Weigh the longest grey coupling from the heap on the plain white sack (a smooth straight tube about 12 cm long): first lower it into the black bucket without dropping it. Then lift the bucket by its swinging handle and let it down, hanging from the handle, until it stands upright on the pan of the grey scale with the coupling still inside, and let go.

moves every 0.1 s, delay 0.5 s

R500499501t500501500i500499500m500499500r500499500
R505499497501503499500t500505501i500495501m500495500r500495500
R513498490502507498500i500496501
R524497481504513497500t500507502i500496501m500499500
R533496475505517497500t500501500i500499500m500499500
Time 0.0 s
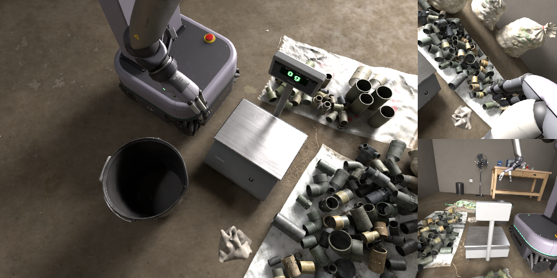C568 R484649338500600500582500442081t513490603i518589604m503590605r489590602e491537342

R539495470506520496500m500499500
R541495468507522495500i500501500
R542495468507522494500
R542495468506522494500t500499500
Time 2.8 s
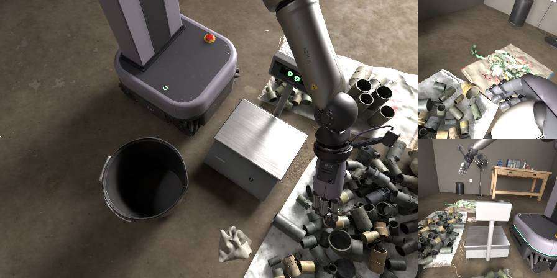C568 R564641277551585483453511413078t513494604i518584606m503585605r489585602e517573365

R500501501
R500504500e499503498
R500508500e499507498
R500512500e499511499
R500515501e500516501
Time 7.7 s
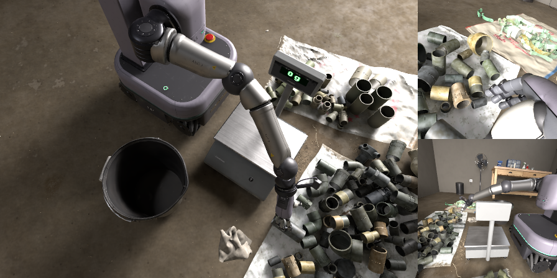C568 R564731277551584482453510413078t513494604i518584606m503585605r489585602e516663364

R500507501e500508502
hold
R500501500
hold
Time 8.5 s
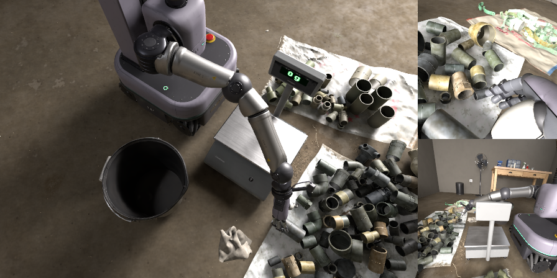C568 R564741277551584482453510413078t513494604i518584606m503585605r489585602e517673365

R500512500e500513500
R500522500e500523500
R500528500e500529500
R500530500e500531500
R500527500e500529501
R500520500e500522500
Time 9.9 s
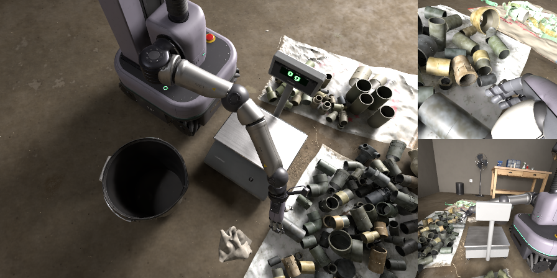C568 R564756277551584482453510413078t513494604i518584606m503585605r489585602e516687364

R499535498
R499533499
R499527499
R500519500
R500513500
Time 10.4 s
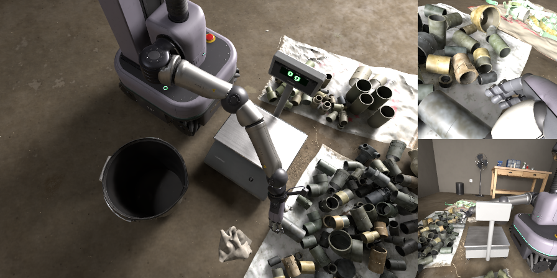C568 R564760277551584482453510413078t513494604i518584606m503585605r489585602e515692363

hold
hold
R500500500
hold
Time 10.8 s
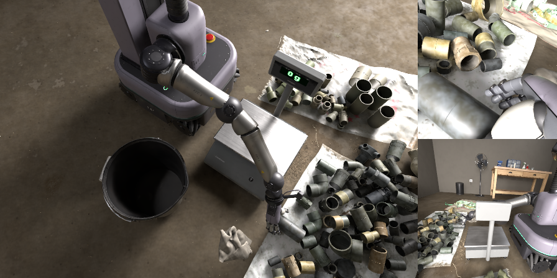C568 R564771276550585482452510413078t513494604i518584606m503585605r489585602e510701359

hold
hold
hold
hold
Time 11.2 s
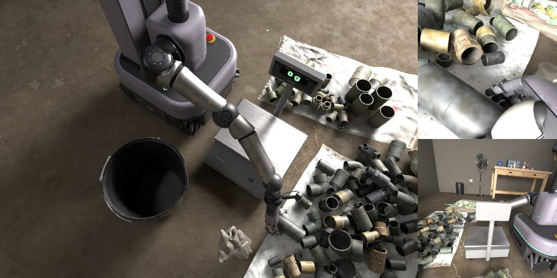C568 R564773276551584482453510413078t513494604i518584606m503585605r489585602e509703358

R500498500
hold
hold
R500498501
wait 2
R500499500
Rt500506500i500496500m500495500r500495500
hold
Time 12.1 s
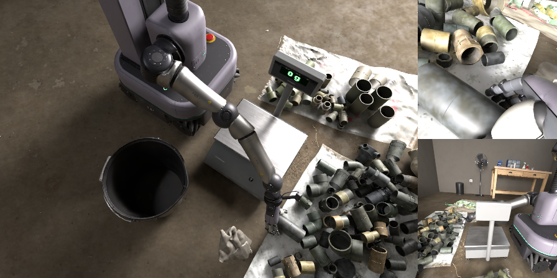C568 R564773276551584482453510413078t513494604i518584606m503585605r489585602e509703358

Rt500505500i500496500m500495500r500495500
Rt500505500i500496500m500495500r500495500
Rt500505500m500495500r500495500
Rt500505500i500497500m500495500r500495500
Rt500505500i500497500m500495500r500495500
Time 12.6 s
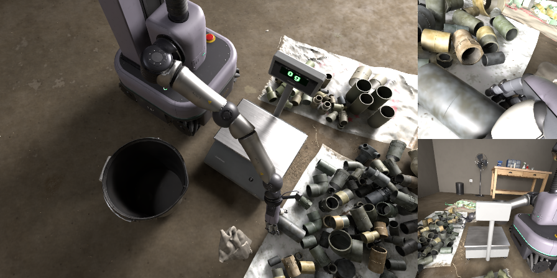C568 R564773276551584482453510413072t513497605i518582606m503582605r490582602e509703358

Rt500505500i500497500m500495500r500495500
Rt500505500i500497500m500495500r500495500
Rt499500500i500497500m500499500r500495500
Rt500499500i500496500r500495500
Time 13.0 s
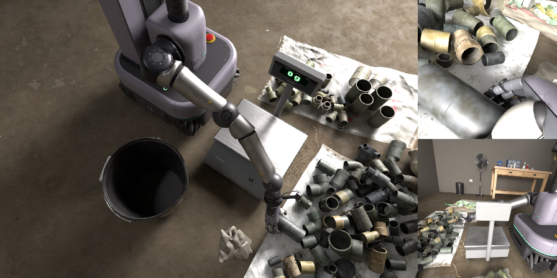C568 R564773276551584482453510413060t513504604i518577606m503576605r490576602e509703358

Rr500495500
Ri500501500r500498500
Rt500511500i500497500m500497500r500501500
Rt501521498i500491499m500494499r500501500
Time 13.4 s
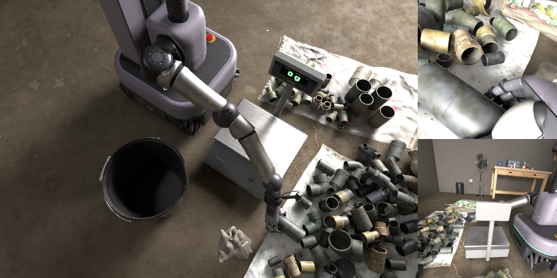C568 R564773276551584482453510413053t513507604i517574606m503572605r490570602e509703358

Rt501528496i500486499m500492499r500497499
Rt501525496r500495499
Rt501526495i500484498m500490498
hold
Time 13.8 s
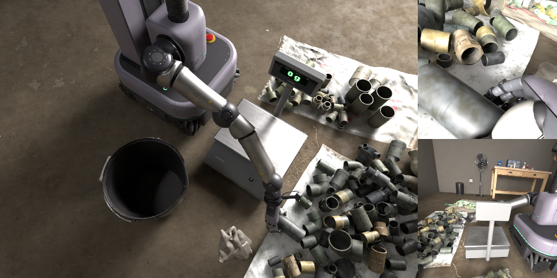C568 R564773276551584482453510413054t513505604i517572606m503571605r490566602e509703358

Rr501495500
hold
hold
hold
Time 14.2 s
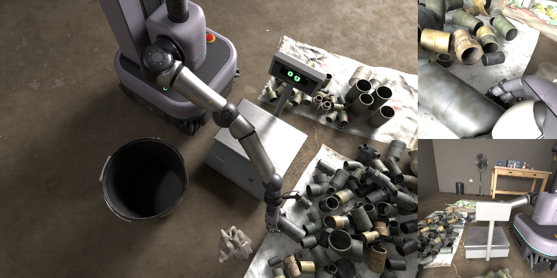C568 R564773276551584482453510413049t514509605i518571605m503570605r489567602e509703358

Re500496498
hold
Re500492494
hold
Re498491492
hold
Re497492492
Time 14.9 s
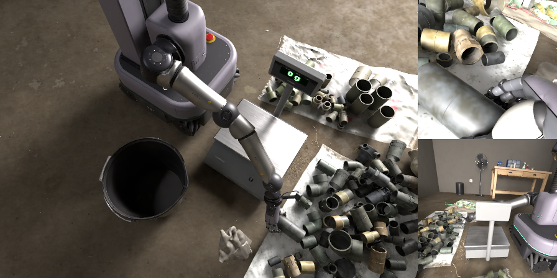C568 R564773276551584482453510413049t514509605i518571605m503570605r490566602e509702358

R500496500
R499486500e505478497
R497475501e511466503
R496461502t500527494r500495499e512450507
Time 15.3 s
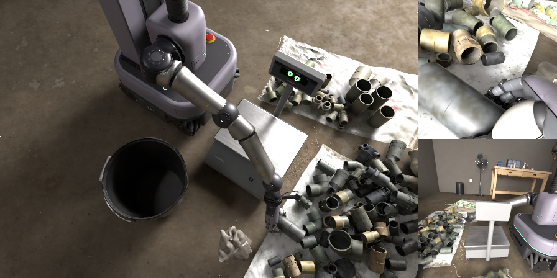C568 R564773276551584482452510413049t514509605i518571605m503570605r490566602e509700356

R492452504500501500500
R486445506501503500500
R478442508502506500500
R470443510504509500500
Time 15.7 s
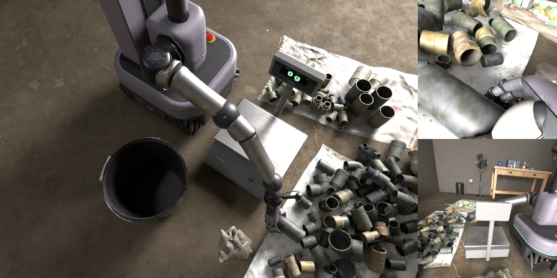C568 R564770276551584482452510413049t514509605i518571605m503570605r490566602e510694355

R463446512505512501500
R458449513505514501500
R456451514506515501500
R455451514506516501500
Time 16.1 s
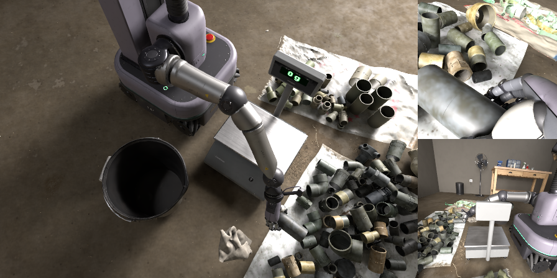C568 R559753278551584481450511414049t514509605i518571605m503570605r489566602e514673359

R455452514506516501500
R454452515506516501500
R454453515506517500500
R453454515506517500500
